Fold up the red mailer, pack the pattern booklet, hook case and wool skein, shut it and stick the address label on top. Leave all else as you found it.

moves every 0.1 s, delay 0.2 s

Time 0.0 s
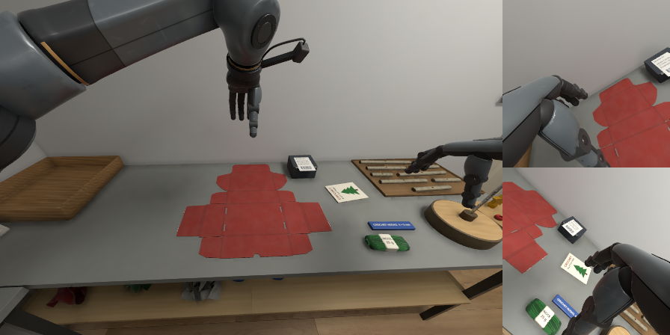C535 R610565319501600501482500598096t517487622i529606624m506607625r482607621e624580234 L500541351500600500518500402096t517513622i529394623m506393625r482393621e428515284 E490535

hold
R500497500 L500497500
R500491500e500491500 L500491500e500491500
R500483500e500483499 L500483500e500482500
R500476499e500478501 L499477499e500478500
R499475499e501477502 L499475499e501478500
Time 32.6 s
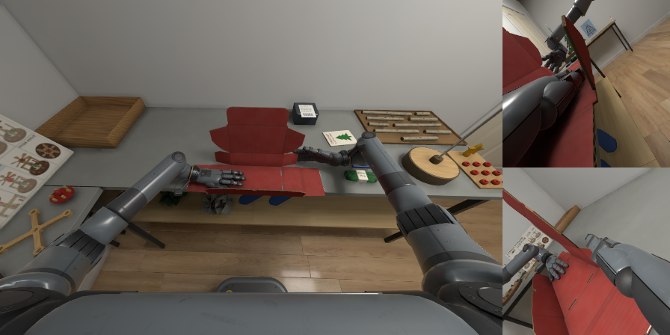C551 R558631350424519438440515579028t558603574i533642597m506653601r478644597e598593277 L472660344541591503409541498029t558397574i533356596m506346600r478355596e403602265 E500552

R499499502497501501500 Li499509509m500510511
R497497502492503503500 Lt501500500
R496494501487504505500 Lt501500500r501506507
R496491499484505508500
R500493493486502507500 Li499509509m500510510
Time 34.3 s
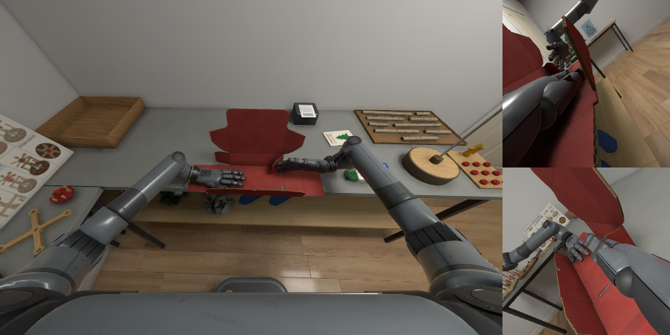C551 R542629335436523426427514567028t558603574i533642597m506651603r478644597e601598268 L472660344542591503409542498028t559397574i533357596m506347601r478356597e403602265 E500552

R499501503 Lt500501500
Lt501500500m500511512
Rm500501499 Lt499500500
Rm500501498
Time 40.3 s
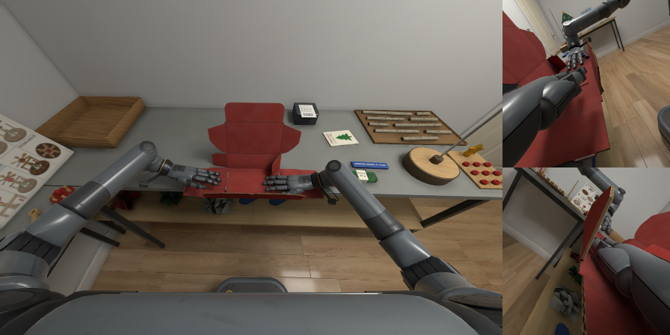C551 R536660337458591505409458506029t558603574i533643596m506653601r478644597e598608253 L444648334530593478405527485026t558397574i533358597m506351606r478357599e389589261 E500552

L489491478473493499500
L494490478473492499500r500497496
Rm500489511 L495489479474492499500
Ri499492508 L495489479474492498500
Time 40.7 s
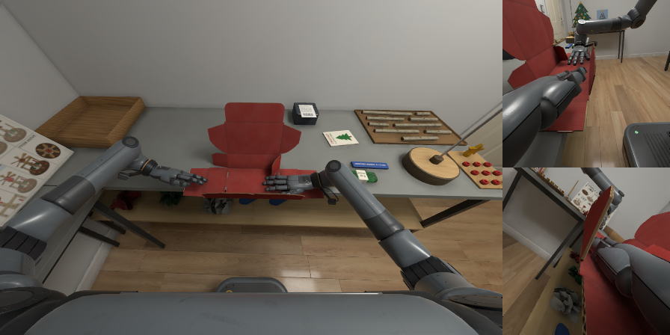C551 R536659337458591505409458506029t558603574i533643596m506653601r478644597e598608253 L434642325533579448407517467028t557397574i533357597m506347601r479361603e386585261 E500552

L496489478474492498500e493492491
L498489469476493499500
L500490459478494499500
L502493460482495498500
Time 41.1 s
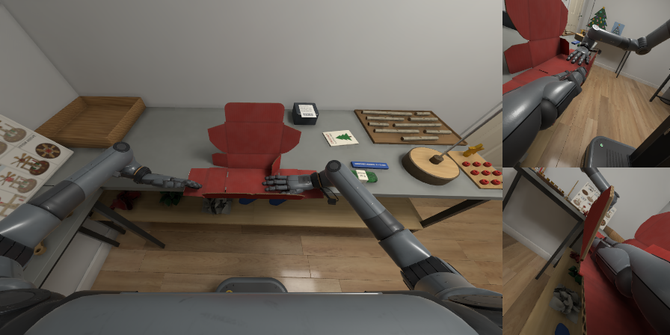C551 R536660337458591505409458506029t558603574i533643596m506653601r478644597e598608253 L432636314542553426412503452028t557397574i533357597m506347601r479359601e383583257 E500552

Rm500488512 L502495470487497499500
L501497484493499499500
hold
hold
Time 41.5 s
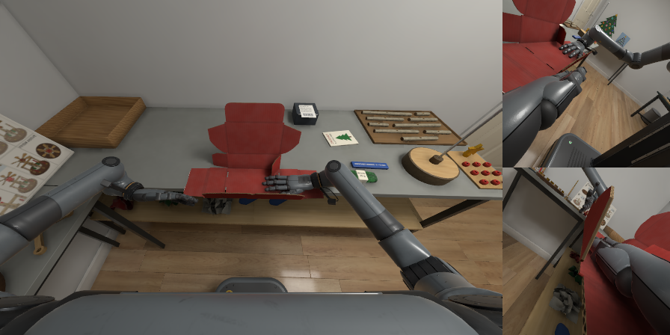C551 R536660337458591505409458506029t558603574i533643596m506653601r478644597e598608253 L432632297548531418416490447028t557397574i533357597m506347601r479359601e378577247 E500552

hold
Ri499492509r501493507
L500502502
hold
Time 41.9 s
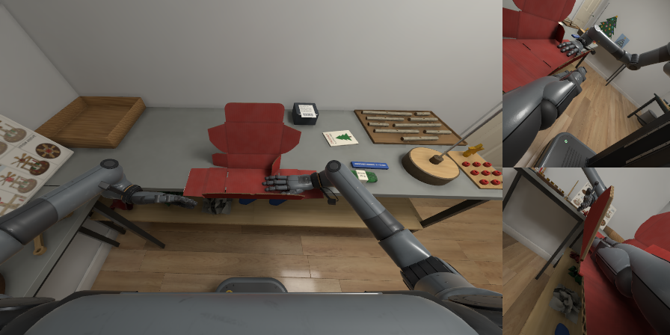C551 R536660337458591505409458506029t558603574i533643596m506653601r478644597e598608253 L432631296549529418416490447028t557397574i533357597m506347601r479359601e378577246 E500552

Ri499492508
Ri499493507
hold
Ri499492508
L504501502
L513502504
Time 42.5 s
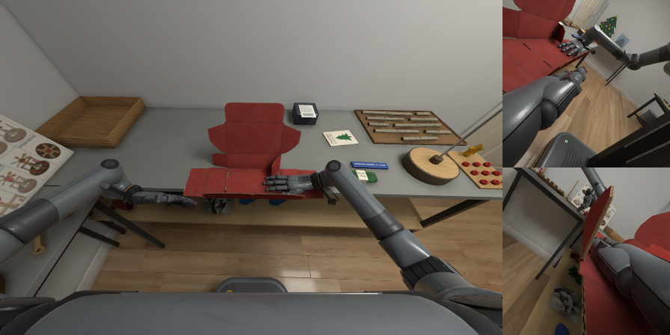C551 R536660337458591505409458506029t558603574i533643596m506653601r478644597e598608253 L432632296549529418416490447028t557397574i533357597m506347601r479359601e378577246 E500552

L521503507
L527503510499500500500
L524502519499502500500
L511500532498504500500
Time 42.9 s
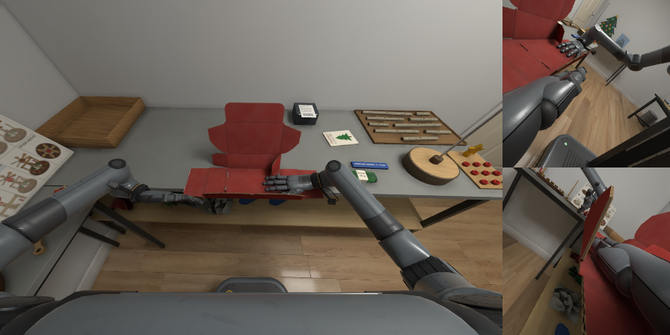C551 R536660337458591505409458506029t558603574i533643596m506653601r478644597e598608253 L439632298549529417416490447028t557397574i533357597m506347601r479359601e379579247 E500552

Rm500487512 L506497541496504500500e519511538
Rr501494507 L511496542493501500500m500501501
Rt499500500 L520495535492499500500
L530494521494498500500m500499500
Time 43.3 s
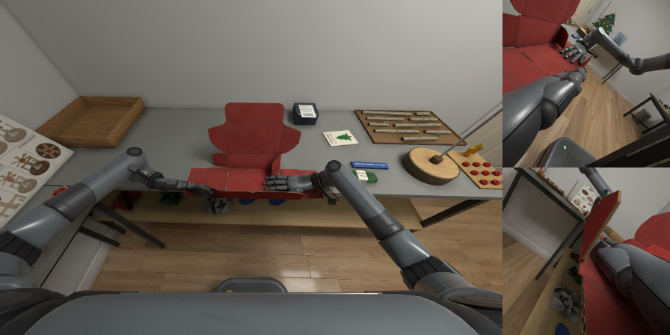C551 R536660337458591505409458506028t558603574i533643596m506653601r478644597e598608253 L445632311544524414413487452027t557397574i533357597m506349603r479359601e385585259 E500552

Rt501500500 L535494508496497500500m500497498
Rt500501500r501494506 L532497496498497500500m500497497
Rr501495506 L526500488m500497497
Rt500500501 L522502484500498500500m500497497
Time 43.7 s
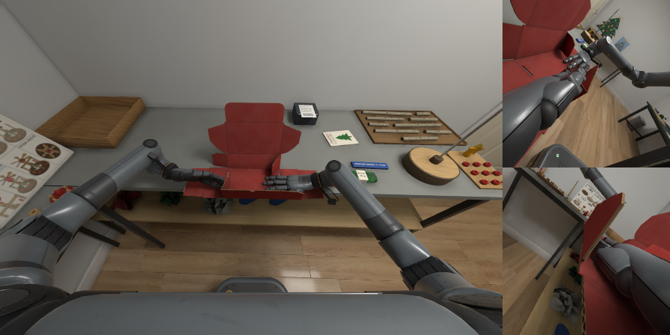C551 R536660337458591505410458506028t558603574i533643596m506653601r478644597e598608253 L458629318547517413415483450027t557397574i533357597m506349603r479359601e392589268 E500552

Rr501495505 L518503485m500497497e494500489
Rt501499500m500488513r501494506 L511502489m500500499r500497496e495498494
L506502494m500501501r500497496
Rt499500500m500487513r501494505 L503501498m500502502r500497495
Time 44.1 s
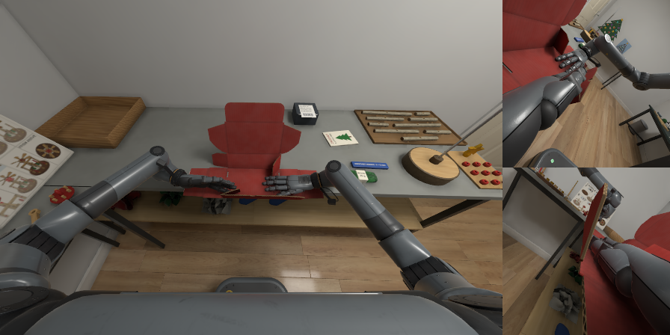C551 R536660337458591505410458506028t558603574i533643596m506653601r478644597e598608253 L466629312549517415416483448029t557397574i533357597m506345600r478358600e390590264 E500552

Ri499492509m500486513r501494506 Lr500497495
Rm500486514 Lr500497495
Rm500487512r501493507 L497502506500500500500r500497495
Ri499493507m500488512r501494507 L492505515501501500500r500497494
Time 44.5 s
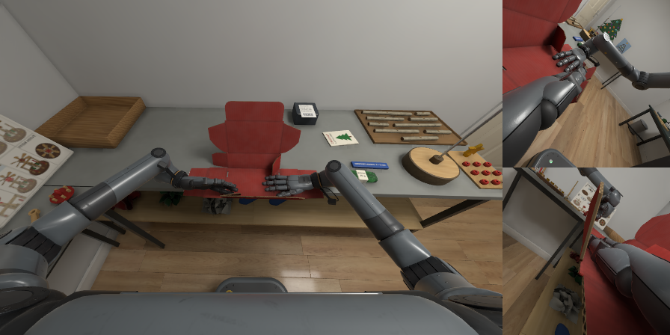C551 R536659337458591505410458506029t558603574i533643596m506653601r478644597e598608253 L468629310549517415416483448028t557397574i533357597m506347602r478357599e389589263 E500552

Rm500487512 L483505522502501500500r500498494
Ri499493507 L473504523502501500500
Ri499492508 L465502519r500500499
L460500514r500500501
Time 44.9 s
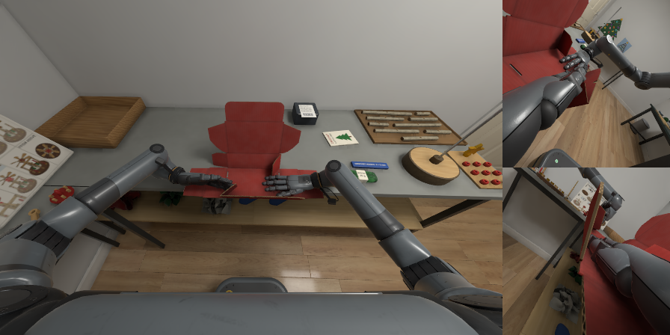C551 R536659336458591505409458506029t557603574i533643596m506653601r478644597e598608253 L462630317549519415416484449028t557397574i533357597m506347602r478355596e391590266 E500552

L462498511500500500500r500500502
Ri499492508r501494506 L468497512r500501502
L478498511
hold
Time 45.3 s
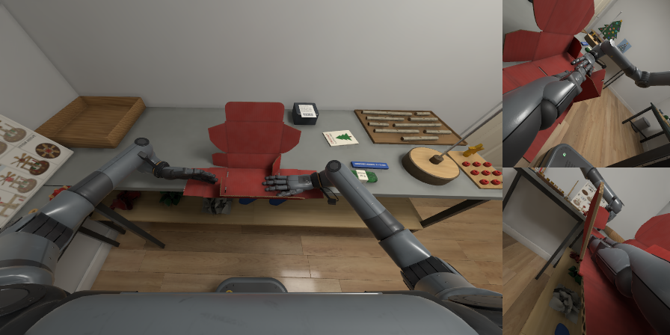C551 R536659337458591505409458506028t557603574i533643596m506653601r478644597e598608253 L445630323549519415416485448028t557397574i533357597m506347602r478355596e392588269 E500552

L498501502
hold
hold
L498499508497495500500
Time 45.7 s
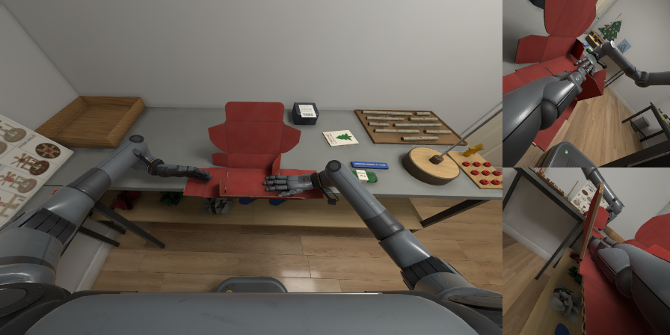C551 R536659337458591505410458506028t557603574i533643596m506653601r478644597e598608253 L441630324548519415416485449028t557397574i533357597m506347602r478356597e393587271 E500552

L494497515494488499500
L492496523492482498500e497497499
L493496532489479498500
L500496542488479497500
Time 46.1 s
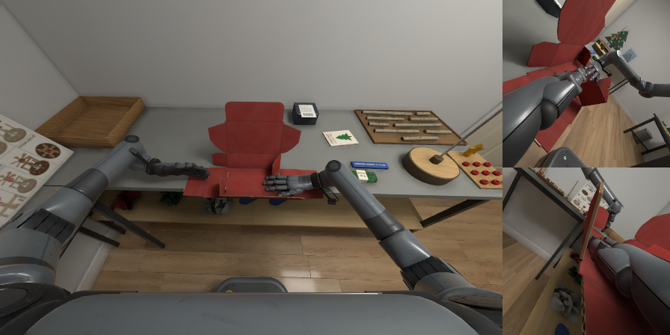C551 R536659337458591505410458506028t557603574i533643596m506653601r478644597e598608253 L440628329559514420422482440028t557397574i533357597m506347602r478356597e393587271 E500552

L510498547489482496500
L523501543492487497500
L532504531494492498500
L529504510496499499500
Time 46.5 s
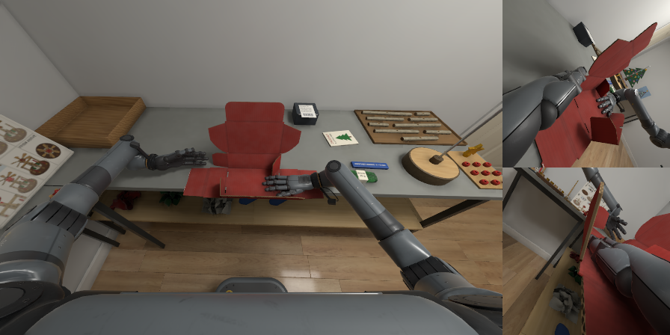C551 R536660337458591505409458506028t557603574i533643596m506653601r478644597e598608253 L442626347579499439441474424028t557397574i533357597m506347602r478356597e397588276 E500552

L520504491498506499500
Rm500487513 L505502476501510500500e492499493
L494499469504512502500
L495500467508514503500
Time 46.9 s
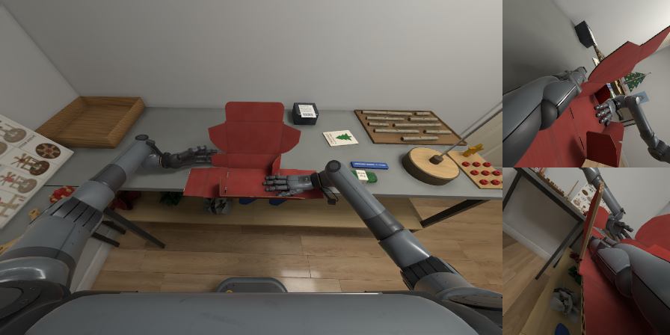C551 R536660337458591505409458506028t557603574i533643596m506653601r478644597e598608253 L453627348578494437439472426028t557397574i533357596m506347602r478356597e402590279 E500552

Ri499492509 L504504469512516503500i500501501
L518503478514514503500
L528502489514510503500i500501501
Ri499493508 L531501500511505502500
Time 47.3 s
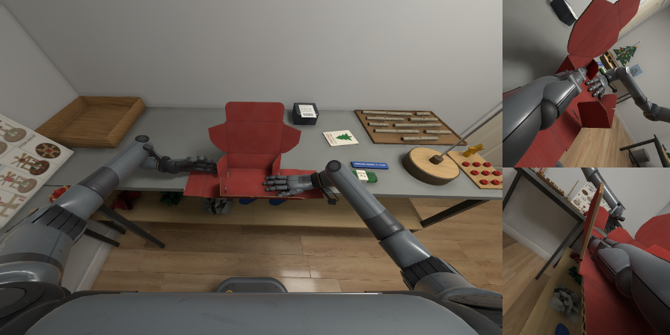C551 R536660337458591505409458506029t557603574i533643596m506653601r478644597e598608253 L452628334563508423426479437029t557397574i533357596m506347601r478356597e396589274 E500552

Ri499493507 L530502507507501501500
Ri499492508 L527503512504498501500
Ri499493507 L524504515502497500500e510502509
Rm500487512 L517504513501497500500
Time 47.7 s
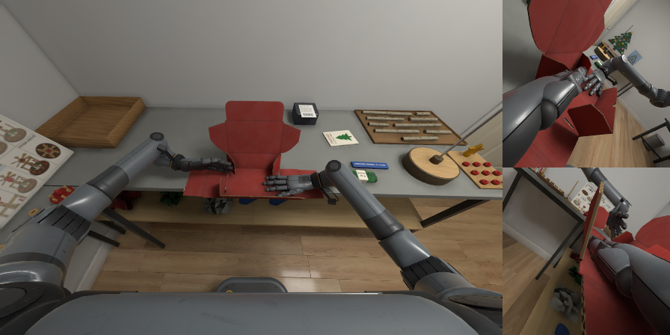C551 R536660337458591505409458506029t557603574i533643596m506653601r478644597e598608253 L465629334558522422423486438028t557397574i533357596m506347602r478356597e397590274 E500552

Ri499492508r501495506 L509503508
L503502504500499500500
hold
Rm500487513r501495505 L499501501
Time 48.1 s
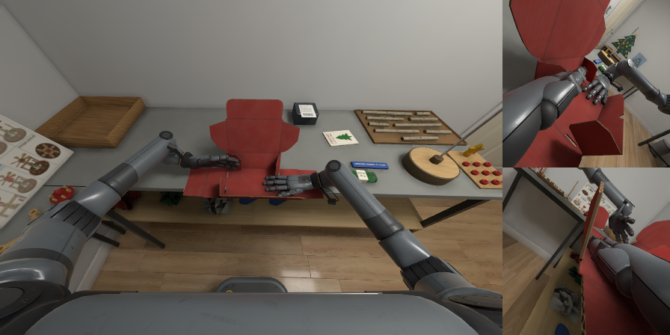C551 R536659337458591505409458506029t557603574i533643596m506653601r478644597e598608253 L471630338561523424425486436028t557397574i533357596m506348602r478356598e401591278 E500552

L497501499499501500500r500499499
L490503491498503500500
Rm500486513 L482504484497504500500r500499499
Rt501500500 L472503483498504499500
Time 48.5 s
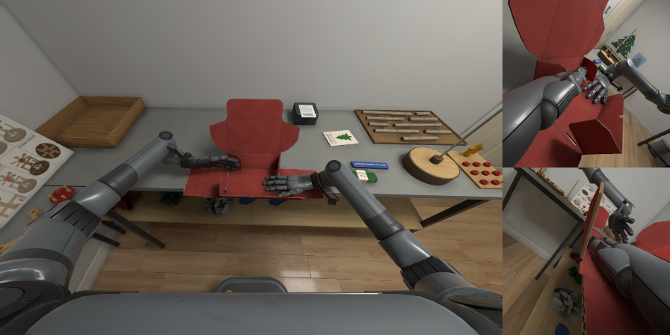C551 R536660337458591505409458506029t557603574i533643596m506653601r478644597e598608253 L470630337560522423424486437028t557397574i533357596m506348602r478356597e401591277 E500552

L465501485
L459499486499501500500
L457498485e482489486
Ri499491508 L464498484
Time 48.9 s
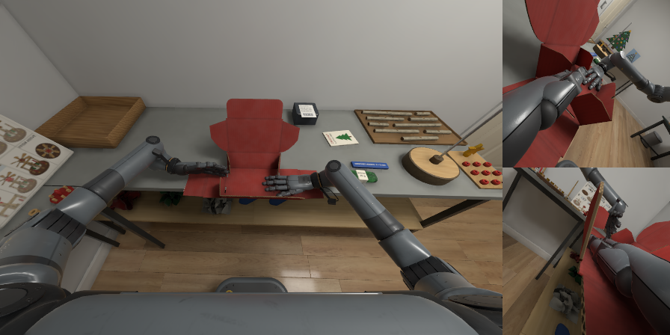C551 R536659337458591504409458506029t559603574i533643596m506653601r478644597e598608253 L457631329557520420421485440028t557397574i533357596m506348602r478355597e396590272 E500552

L475498485
Rr501495506 L487499491
hold
Ri499492508
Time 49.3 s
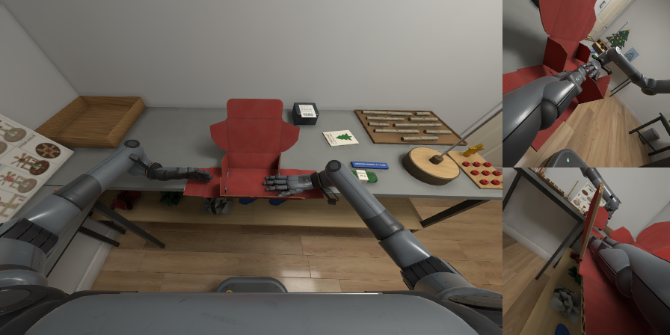C551 R536659337458591505410458506028t559603574i533642596m506653601r478644597e598608253 L443629322557520420421485440028t557397574i533357596m506348602r478355597e389586265 E500552

Rr501495505
Rr501496504
Rr501495504 L500501500
Rr501495505 L496503495505501501500
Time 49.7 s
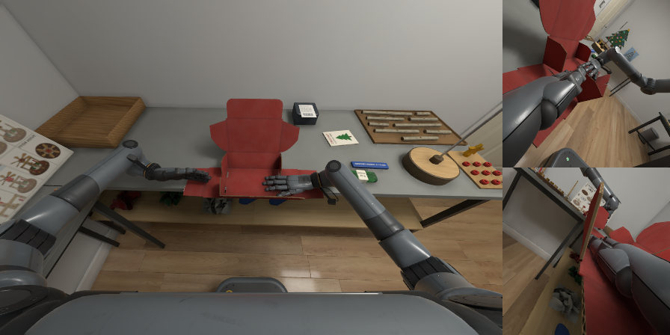C551 R536659337458591505410458506028t559603574i533642596m506653601r478644597e598608253 L442629322557520420421485440028t557397574i533357596m506348602r478355597e388586265 E500552

Ri499492509 L491506488512503502500
Rr501494506 L485509480518504504500
L481511474523505505500
L480512473526506505500
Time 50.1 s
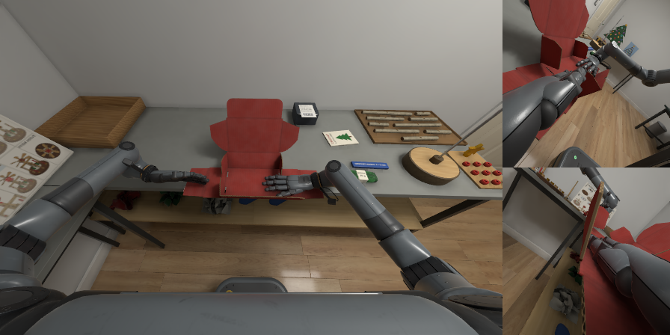C551 R536659336458591505409458506029t559603574i533643596m506653601r478644597e598608253 L440631318554531422420491441028t557397574i533357596m506348602r478355597e386585262 E500552

Rr501493507 L480512474526506505500e483478467
L480512476525506505500e485475468
L481512478526506505500
L484513484526505505500
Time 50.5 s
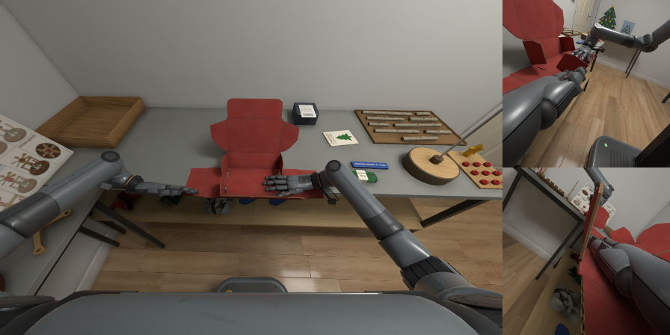C551 R536660337458591504409458506028t559603574i533643597m506653601r478644597e598608253 L430638306544564437415506447028t557397574i533357596m506348602r478355597e378577247 E500552

L487515490525505506500
Rr501493508 L490517495525506506500
L491517498525506506500
Rr501494507 L491516500525505506500
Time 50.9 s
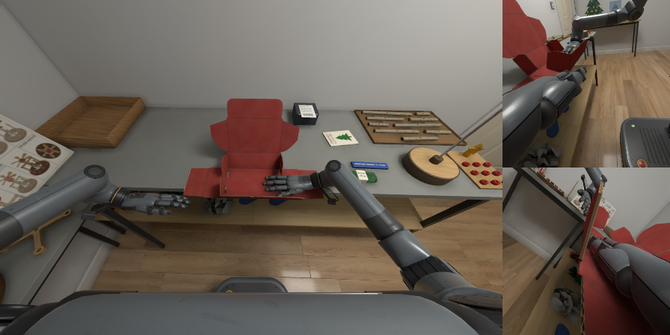C551 R536660337458591504409458506028t559603574i533643597m506653601r478644597e598608253 L423645300533587464410517459028t557397574i533357596m506348602r478355597e374568235 E500552

Rr501495506 L492518501524505506500e500496482
L494525504519504504500e503510489
L497531510513503503500e505522498
L500527521
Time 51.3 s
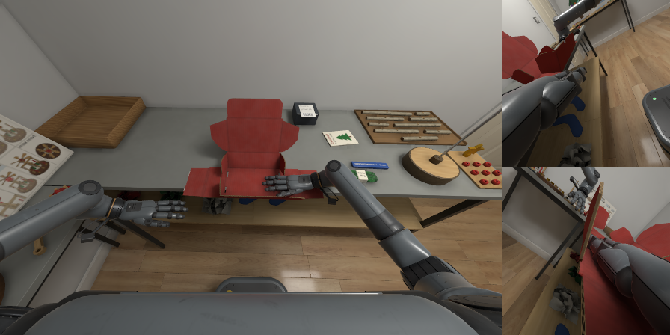C551 R536659337458591505409458506028t559603574i533643597m506653601r478644597e598608253 L419653301523597497406522474028t557397574i533357596m506348602r478355597e374565226 E500552

Rr501494506 L503518530
L504504531500500500500
L503492527
Rr501495505 L502479519
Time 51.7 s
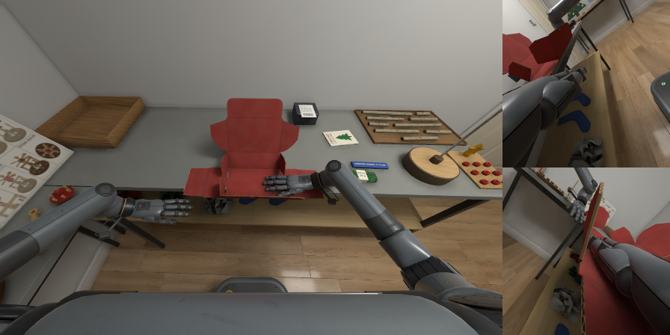C551 R536659336458591505409458506028t559603574i533643597m506653601r478644597e598608253 L419662311522597504405522477028t557397574i533357596m506348602r478355597e376576230 E500552

L502470513500501500500
L503468517500504500500e496487512
L505468526500507500500
L507470532500506500500
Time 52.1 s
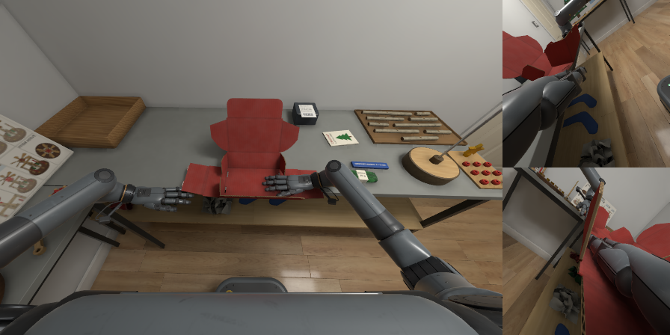C551 R536659337458591505409458506028t559603574i533643597m506653601r478644597e598608253 L420652319522597504405522479028t557397574i533357596m506348602r478356597e376576235 E500552

Rm500487513 L509474532500504500500
L512474531500503500500m500498498
L517473528500502500500
L524474519m500498497
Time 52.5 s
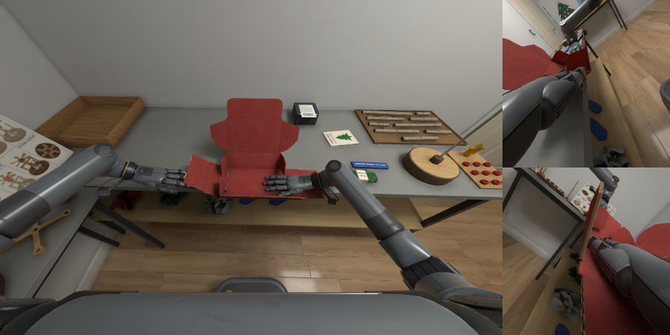C551 R536659336458591505409458506029t559603574i533643596m506653601r478644597e598608253 L423639331522598503403522487027t557397574i533357596m506349603r478355597e377575245 E500552

L531475509m500498497
L537477503e500494507
L539482500e501495508
L539488501500501501500e503498511
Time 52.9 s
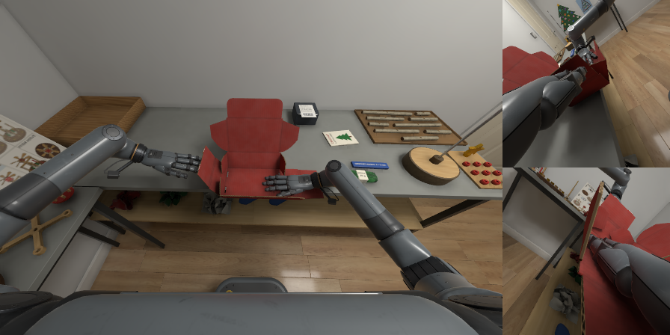C551 R536659337458591505409458506029t559603574i533643596m506653601r478644597e598608253 L435627338522598503403522489028t557397574i533357596m506348602r478355597e379575253 E500552

L536492501499502505500
L529492503498503512500m500499499
L522492504498503517500
L517500504499503515500
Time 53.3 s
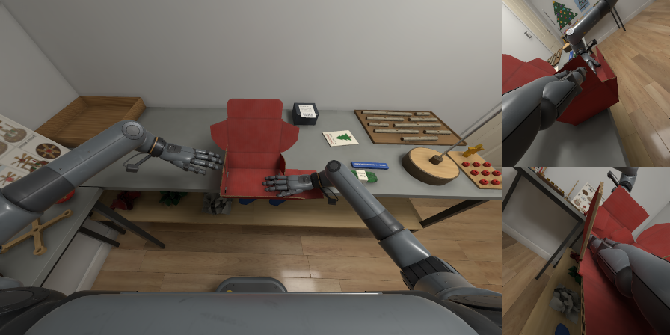C551 R536660337458591505409458506029t559603574i533643596m506653601r478644597e598608253 L451622337515599501402515490028t557397574i533357596m506347601r478355597e380574258 E500552

L514509503500502510500
Rm499487512 L509513502m500501502
L504513501
L501508501
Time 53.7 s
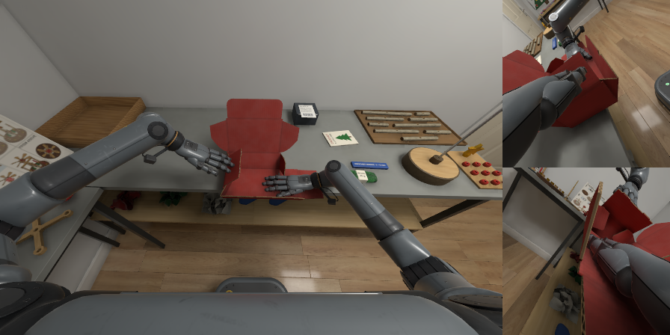C551 R536660337458591504409458506029t559603574i533643596m506653601r478644597e598608253 L458623338497600500400497494030t557397574i533357596m506344598r478355597e383573267 E500552

L498500501m500505506
L492490501499500500500
L482484502499500498500m500505505
L466488502500500496500m500503503
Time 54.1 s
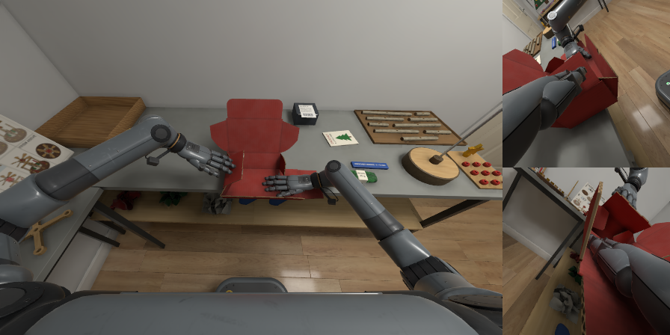C551 R536660337458591505409458506029t559603574i533643596m506653601r478644597e598608253 L458623338498600500400498494029t557397574i533357596m506345599r478355597e384574268 E500552

L453496502500500497500
L446503503499500501500
L448508503499500506500m500499499
Rm499487513r501496506 L458509503499500508500m500498498
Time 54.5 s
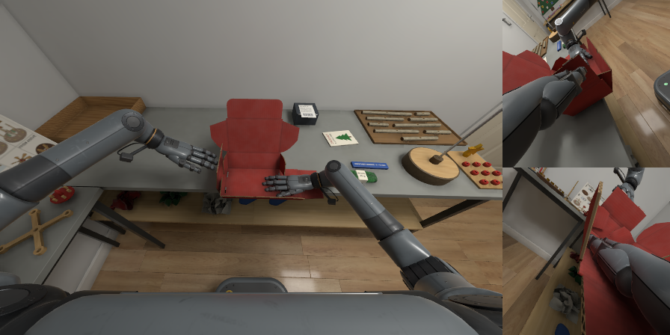C551 R536660337458591505409458506028t559603574i533643596m506653601r478644597e598608253 L441619339502600500400502494027t557397574i533357596m506349603r478355597e380569261 E500552

L471507502499500508500
Ri498492508 L485504502
Rr501496505
Rr501495505
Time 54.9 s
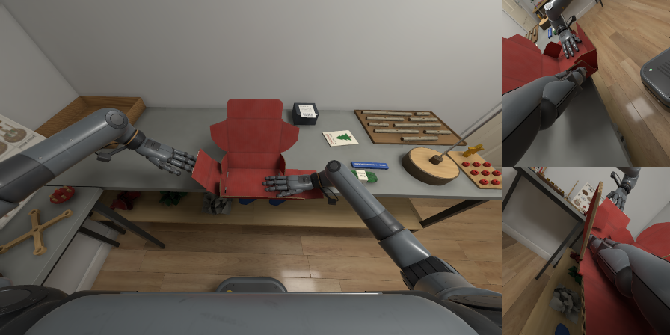C551 R536660337458591505409458506029t559603574i533643596m506653601r478645597e598608253 L425622339492600499401492494028t557397574i533357596m506347602r478355597e377566258 E500552

Rr501496505 L500501501
Lt501500500
Rr501496504 Lt511508504i499504505m500502502r500501501
Rr501495505 Lt523532520i498514514m500510509r501506506
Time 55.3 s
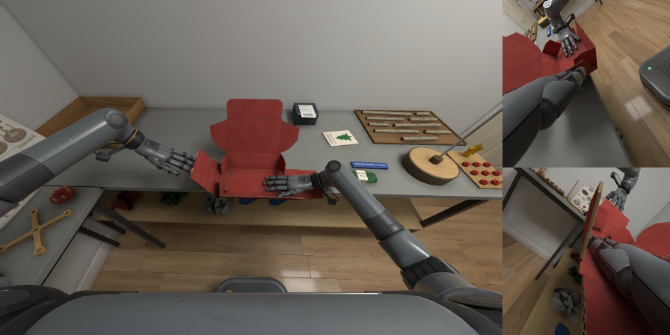C551 R536660337458591505409458506029t559603574i533643596m506653601r478645597e598608253 L424622339492600499401492494028t558397574i533357596m506347602r478355597e377565258 E500552

Ri498491508m499486513 Lt513562538i497523520m500523517r502514513
Rr501496504 Lt479585545i497530521m500532517r502523517
Lt445582530m500532513r503530517
Ri498490509r501497503 Lt450555512i498514507m500522507r502522511
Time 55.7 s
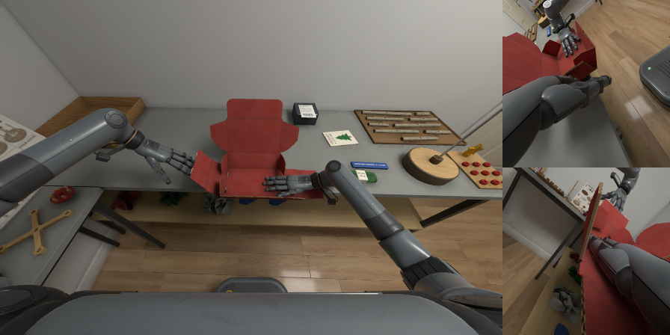C551 R536660337458591505410458506028t559603574i533642597m506652602r478643598e598608253 L424622339492600499401492494054t579440602i531375613m506364615r479365606e377565258 E500552

Ri498491509m499487511r501497502 Lt466528499r501513505
Ri498491509r501497502 Lt485513497m500505501
R502514496i498491509m499488511r501497502 L501501502t492504499i500503501m500505500r500505501
R502508497i498491509m499488511r501497501 L502501501500499499500
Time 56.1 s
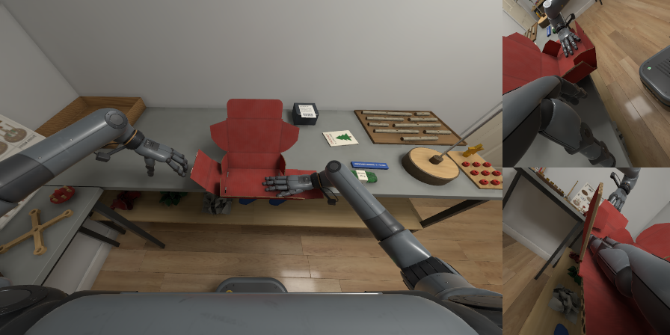C551 R536660337458591505410458506027t559603574i533642597m506652602r478643598e598608253 L424622339492600499401492494096t522508623i529394623m506392625r482392620e377565258 E500552

R502500497i498491509m499488511r500498500 L503501500501498497500t498497501r500504500
R502489497m499489511r500499499 L504502498501496494500t499496501i500504501m500502500r500503500e497497493
R502478498498499493500i499494506r500501497 L505502496501495493500t500495501i500505501
R502467501496500490500i499496504m499494506r500502498 L506501495502495492500m500504499r500504500
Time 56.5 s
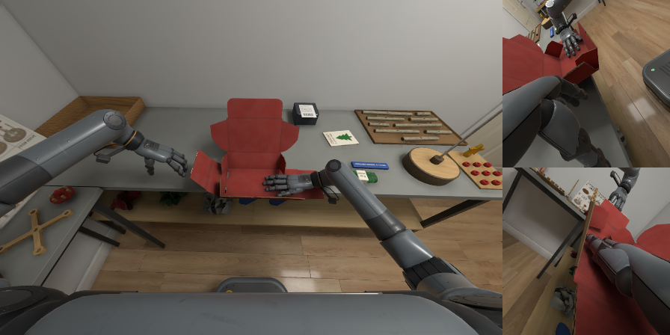C552 R536657336460592504408460506024t559603574i533638601m506649605r478641599e599608252 L425622338495600500400495491096t517510623i529396624m506396625r482397621e377565256 E500552

R502459504493502486500i501506494m500504496r500502499 L506501495502495492500t500497500i500504500m500504500r500505500
R501458507491503483500i501508492m500508492 L506502495502495492500m500505500r500505500
R499461510489504484500i501508492m500509491 L505503495502495492500i500503499m500506500r500505500
R495475514488505494500m500507493 L506503495502495492500i500503500
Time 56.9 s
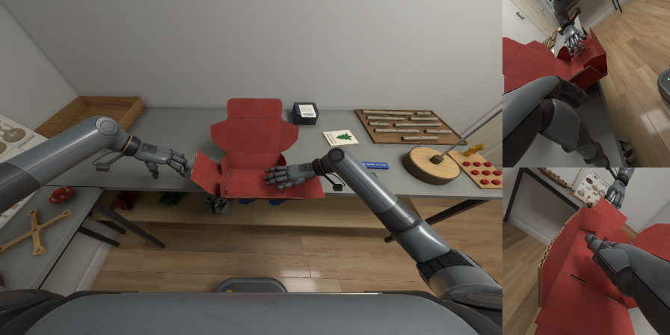C551 R537642336476597497403477510021t559603574i533636603m506644610r478644596e604602255 L428623336507600502402507484087t517505624i528403625m506400624r483402621e375564251 E500552

R490491517487505507500 L506502495501495492500t500502500i500504500m500505500r500505500
R487502519486505516500 L506502495501494492500t500499500m500501500
R487508520487505520500 L507502496502494492500t500489501i499507500m500504500r500504500
R489512514491504517500 L506502496502496492500t500496499i500503500r500502500
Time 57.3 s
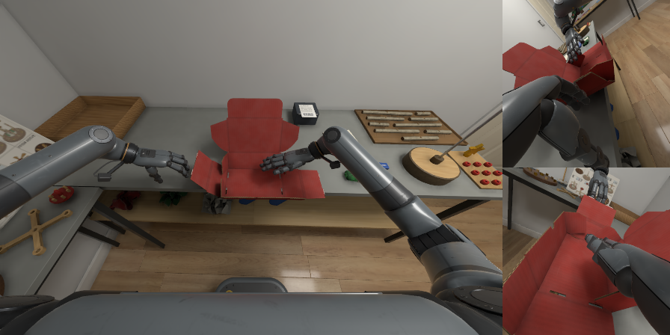C552 R534633342477595480404481520028t559603574i533642597m506652602r478644597e603597267 L431623334519598506405520476082t517505624i528407625m506406624r483407621e374564246 E500552

R492514506495502511500 L505502496501497494500t500500499
R497515498501500504500 L503501497501497496500t500501499
R501516492508499497500 Lt500498500i500502500m500501500
R502516489513498492500 Lt500487501i499507500m500504500
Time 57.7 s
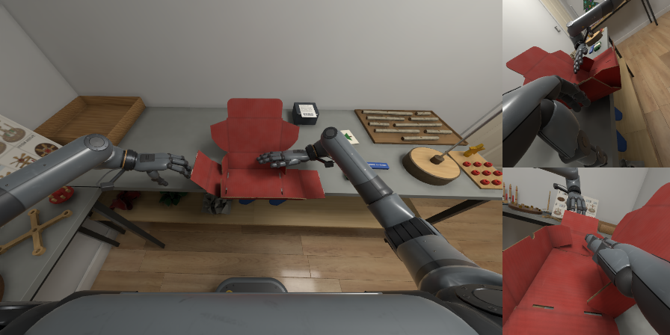C552 R529638346456585470411464527028t559603574i533642597m506653602r478644597e594601272 L434624333528595509409530470073t517500624i527411625m506409624r484410621e374566241 E500552

R502517490515497490500 Lt500499500i500499500m500501500
R502516492514498491500 Lt500501499m500499500
R501513495510499493500e509500488 Lt500504499
R501509497505499496500
